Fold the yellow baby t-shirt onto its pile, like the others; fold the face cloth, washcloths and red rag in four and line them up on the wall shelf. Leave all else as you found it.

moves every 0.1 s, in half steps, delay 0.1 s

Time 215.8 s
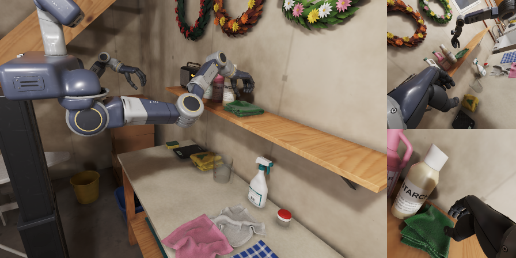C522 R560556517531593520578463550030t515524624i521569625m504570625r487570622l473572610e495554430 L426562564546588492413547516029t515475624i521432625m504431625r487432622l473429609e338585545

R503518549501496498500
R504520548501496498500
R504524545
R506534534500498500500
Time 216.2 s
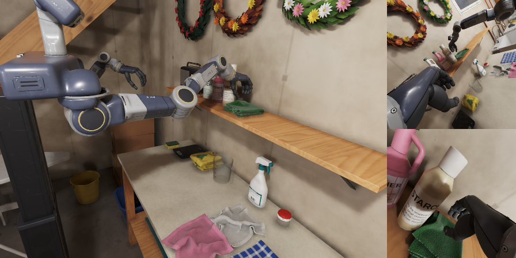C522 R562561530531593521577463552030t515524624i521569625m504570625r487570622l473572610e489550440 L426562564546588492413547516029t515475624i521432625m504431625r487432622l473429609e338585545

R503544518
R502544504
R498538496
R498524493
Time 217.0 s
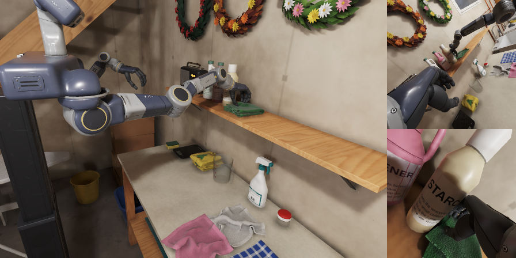C522 R563573536531593521576463553030t515525624i521569625m504570625r487570622l473572610e485551446 L426561564546588492413547516029t515475624i521432625m504431625r487432622l473429609e338585545

hold
R497500495t500499501
hold
hold
R497500495
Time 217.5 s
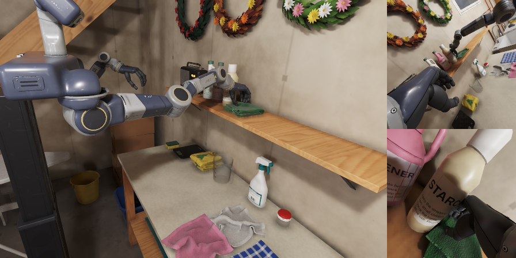C522 R563573536531593521576463553029t515525625i521569625m504570625r487570622l473572610e485552446 L426562564546588492413547516029t515475624i521432625m504431625r487432622l473429609e338585545

Rt501498500
hold
R493500489
R489500482
R487500478t500498500e519520471
R487500478
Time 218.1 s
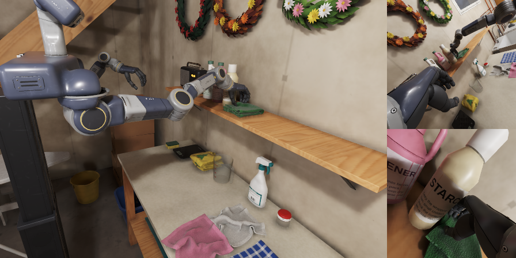C522 R562573535531593521576463553029t516525625i521569625m504570625r487570622l473572610e487554444 L426562564546588491413547516029t515475624i521432625m504431625r487432622l473429609e338585545

R487500481
R487502481t499497500
R486500483
R487500481
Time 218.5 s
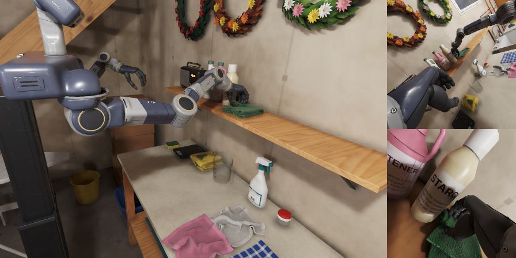C522 R559573531531593521576463553030t515525624i521569625m504570625r487570622l473572610e490558438 L426562564546588492413547516029t515475624i521432625m504431625r487432622l473429609e338585545

R487500481501502498500
R489500482
R492500488
hold
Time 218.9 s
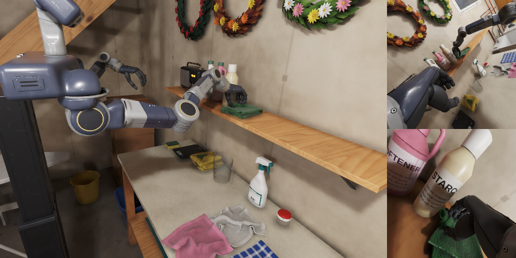C522 R557573529532592522576462552030t515525624i521569625m504570625r487570622l473572610e492561434 L426562564546588492413547516029t515475624i521432625m504431625r487432622l473429609e338585545

hold
hold
R498486496
R498470493500498503500t500497501
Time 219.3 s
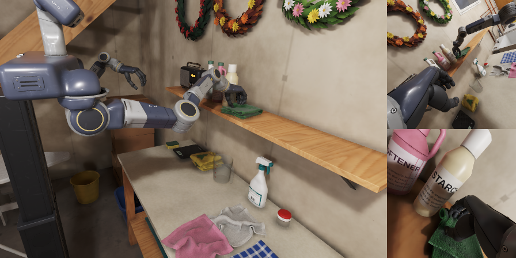C522 R556573529531592521576462552030t515525624i521569625m504570625r487570622l473572610e492562434 L426562564546588492413547516029t515475624i521432625m504431625r487432622l473429609e338585545

R498456487
R497450476500500500500t500501500
R497452461500502500500
R497462445499504502500e518488466
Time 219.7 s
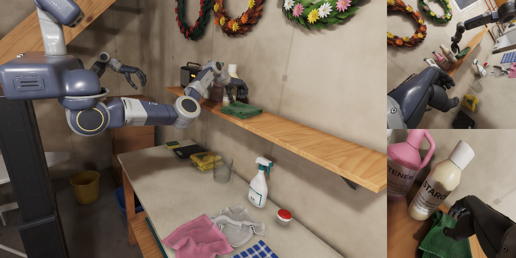C522 R556564526530593521576463553032t515522625i521569625m504570625r487570622l473572610e493558433 L426562564546588491413547516029t515475624i521432625m504431625r487432622l473429609e338585545

R499468439499506502500e518492466
R499468439499506502500t500501500e516494466
R498468441499504502500e513496472
R498466441499504502500e512496468
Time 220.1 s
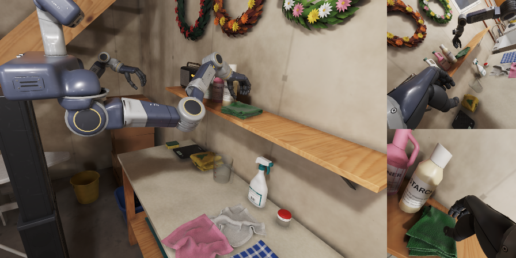C522 R556557513530593519579464550030t515524624i521569625m504570625r487570622l473572610e497557425 L426562564546588492413547516029t515475624i521432625m504431625r487432622l473429609e338585545

R496468439499504502500
R497470442499504502500
R499474452500504503500
R499482465499504502500
